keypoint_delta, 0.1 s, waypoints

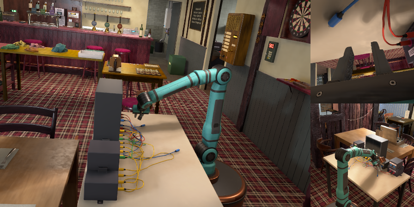R -37 689 1732, -14 75 64, -98 -1 -21, 31. Camera 767, 4 32 95, 99 -12 0

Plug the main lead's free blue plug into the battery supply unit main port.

R481501487561505477560506517
